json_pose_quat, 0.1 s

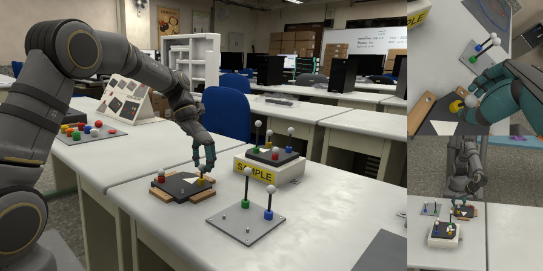R 481 31 64, 0 0 -100, -12 -99 0, 27, tips 12 20 105, 17 60 105, 3 59 105. Base. Camera 34 -434 326, 67 69 -28, 72 -69 2
{"arm": {"position": [0.481, 0.031, 0.064], "rotation": [0.001, 0.998, -0.059, 0.000], "gripper": 0.027, "thumb": [0.012, 0.020, 0.105], "index": [0.017, 0.060, 0.105], "middle": [0.003, 0.059, 0.105]}, "base": [0.000, 0.000, 0.000]}

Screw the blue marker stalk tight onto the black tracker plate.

{"arm": {"position": [0.481, 0.027, 0.079], "rotation": [0.002, 1.000, -0.016, 0.000], "thumb": [0.013, 0.020, 0.105], "index": [0.017, 0.060, 0.106], "middle": [0.004, 0.059, 0.106]}}
